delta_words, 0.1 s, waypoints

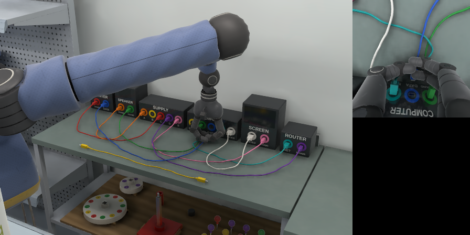R 108 815 1525, -1 100 2, -92 -1 39, 0, tips 0 -1 156, 15 3 159, -15 11 154. Base. Camera 824, -1 42 91, 100 2 0

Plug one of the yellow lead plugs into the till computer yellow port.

R up 25 away 1 tipnear 1t500517487i500481489m500495498 B500500500
